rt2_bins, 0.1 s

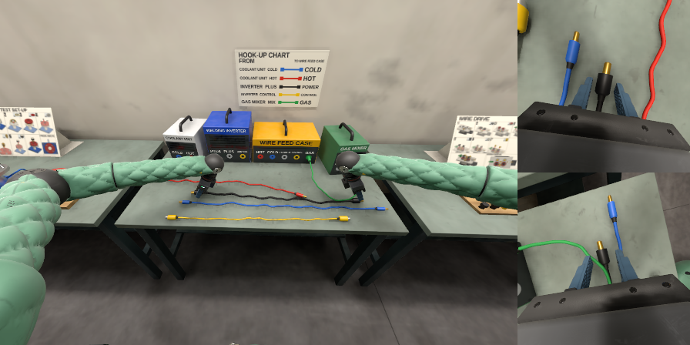R 720 -424 867, 0 -50 -86, -100 -1 0, 42. L 742 332 816, -2 49 -87, 100 2 -1, 40. Base. Head 3 40. Camera 149 3 1471, 76 4 -65, 5 -100 0

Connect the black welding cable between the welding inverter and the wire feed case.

0 128 128 128 128 128 128 157 128 128 128 128 128 129 162 128 128 128 128 128
